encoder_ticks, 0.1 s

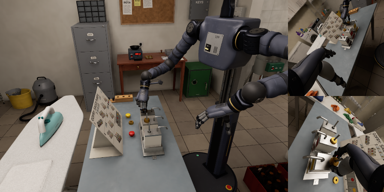R joints 17 30 -33 96 -133 59 159, 498 -136 153, 0 1 -100, 65 76 0, 26, tips 14 26 124, 24 67 125, 6 67 125, -10 42 56, -22 42 51. L joints 74 91 -91 109 114 -46 -51, 419 381 327, 0 0 -100, -57 82 0, 96, tips 15 12 123, 21 -106 124, 4 -106 125, -13 -107 122, -28 -104 102. Torso joints 935. Base. Camera 934 839 807, -36 -81 -46, -91 41 -2
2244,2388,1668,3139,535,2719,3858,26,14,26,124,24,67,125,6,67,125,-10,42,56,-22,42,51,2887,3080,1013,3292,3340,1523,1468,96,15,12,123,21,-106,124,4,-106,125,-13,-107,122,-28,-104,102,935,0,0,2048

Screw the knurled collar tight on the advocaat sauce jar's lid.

2248,2389,1666,3135,543,2719,3847,13,15,28,123,24,66,125,6,67,124,-10,43,56,-21,42,51,2887,3080,1013,3291,3340,1523,1468,96,15,12,123,21,-106,124,4,-106,125,-13,-107,122,-28,-104,102,935,0,0,2048
